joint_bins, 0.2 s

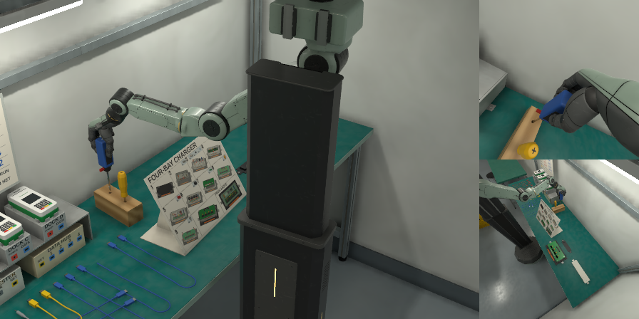R joints -95 45 51 -14 -62 23, 45 778 254, 2 -1 -100, 27 96 0, 35, tips 19 28 149, 31 82 150, 8 83 150, -14 52 67. Torso joints 831. Base. Camera -1446 -547 1428, 75 39 -53, 47 -88 0

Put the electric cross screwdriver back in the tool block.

127 128 126 127 130 130 45 128 128 128 128 128 128 128 128 128 128 128 128 128 128 128 128
